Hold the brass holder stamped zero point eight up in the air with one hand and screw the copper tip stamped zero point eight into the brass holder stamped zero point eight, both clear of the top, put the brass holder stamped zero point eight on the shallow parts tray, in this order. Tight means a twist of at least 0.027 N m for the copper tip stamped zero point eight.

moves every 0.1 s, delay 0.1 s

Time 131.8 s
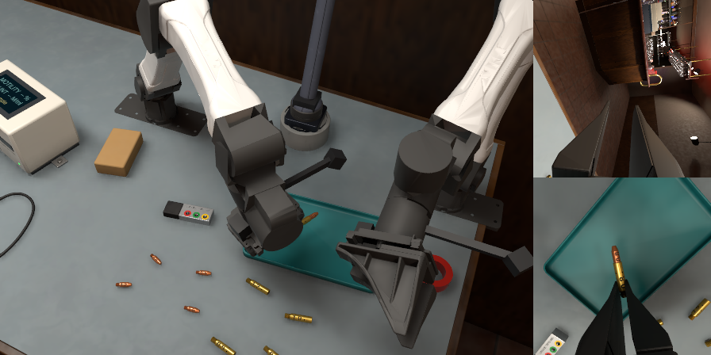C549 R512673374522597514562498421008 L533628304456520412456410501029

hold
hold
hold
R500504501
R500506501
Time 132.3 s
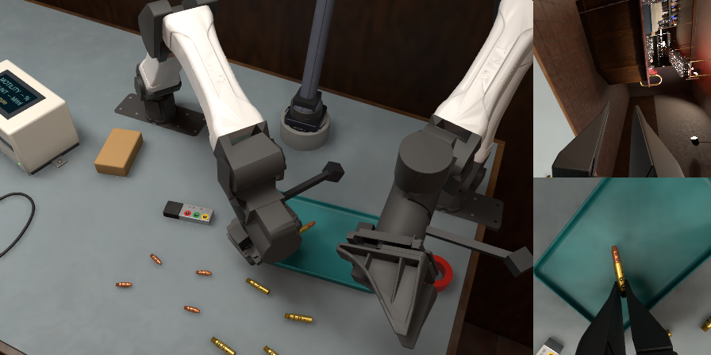C549 R512678374521597515562499421008 L533628304456520413456410501029

R499507500
R499508499
R500509500
R500509501
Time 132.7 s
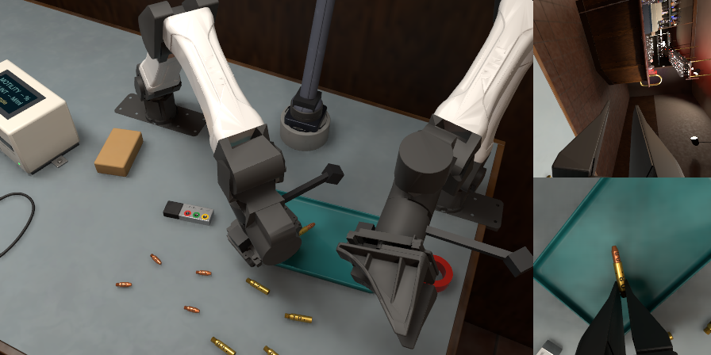C549 R511679374521597515561499421008 L533628304456520413456410501029

R500509501
R500509500
R500509500
R500508501
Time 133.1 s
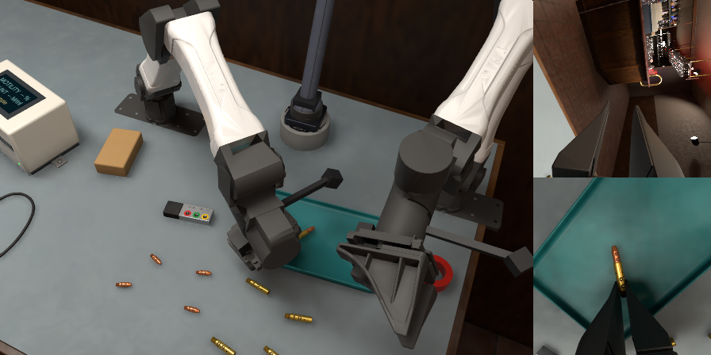C549 R511682374521597515561499421008 L533628304456520413456410501029

R499500499 L500500500500500500500
hold
R499501500
hold
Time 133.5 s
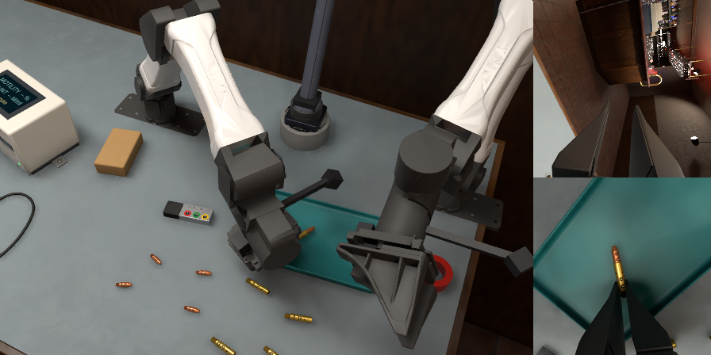C549 R511682375521597516562500421008 L533628304456520413456410501029

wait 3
R499500499500500501515
hold
R500500499
hold
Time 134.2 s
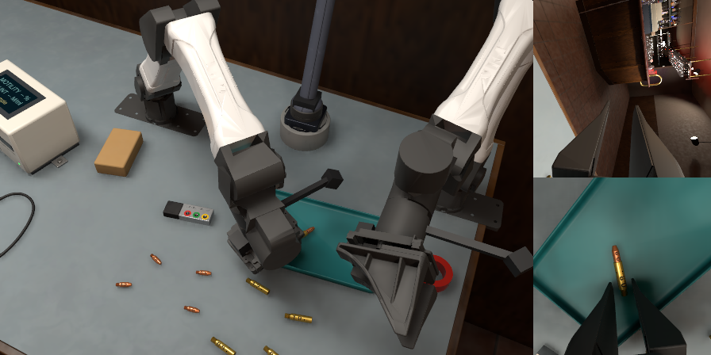C549 R511682375520597516562500421023 L533628304456520413456410501029

R499500499
R499492499
R500481498
R501468498499500500500
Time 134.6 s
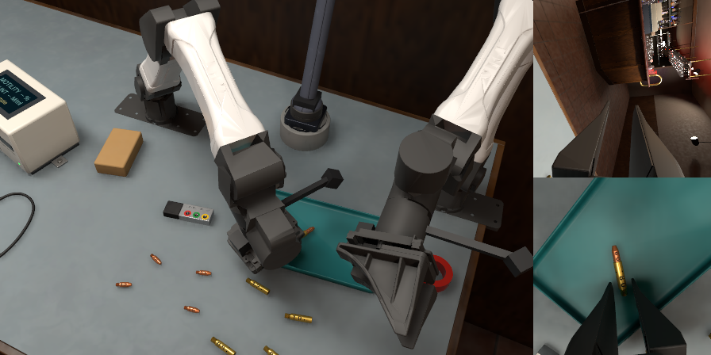C549 R511681375520597516562501421023 L533628304456520413456410501029

R501459499498500499500
R500456499497500498500
R502460500497500498500
R501469501
